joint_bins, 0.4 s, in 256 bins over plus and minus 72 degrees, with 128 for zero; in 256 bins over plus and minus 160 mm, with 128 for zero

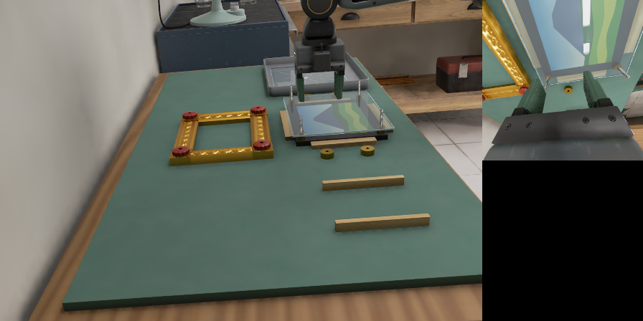R joints -13 56 40 0 84 -94, 660 143 116, 1 0 -100, -96 -30 -1, 66. Torso joints 431. Base. Camera 491 1164 448, 30 -86 -42, -95 -29 -8

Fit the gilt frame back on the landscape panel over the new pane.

128 126 131 128 127 128 179 128 193 128 128
